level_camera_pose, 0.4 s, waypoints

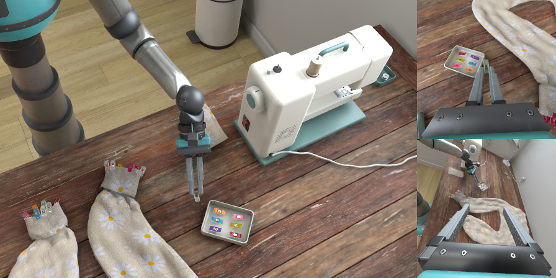R -409 692 363, 82 57 10, 36 -35 -87, 80. L 32 1048 502, 10 72 -69, -99 0 -15, 10. Camera 1136, 5 85 53, 100 -6 0
R398673341582557510536465413080 L508762375510572431401500485010

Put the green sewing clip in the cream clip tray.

L526767363517572433403501476008
